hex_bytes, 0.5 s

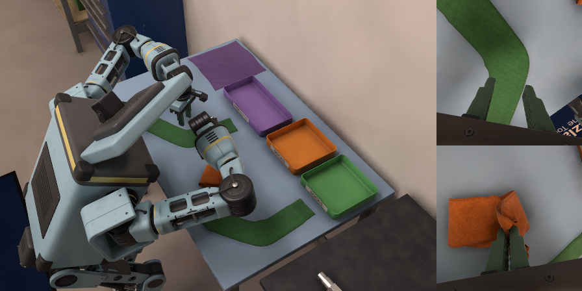R -18 1252 995, 33 95 -1, 94 -32 11, 5. L -165 1225 1193, 0 100 0, -49 0 -87, 40. Base. Camera 2167, -2 76 65, 100 3 0

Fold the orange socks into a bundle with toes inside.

8B64CE91A6128129B9C42800800800800800800A2F800800800
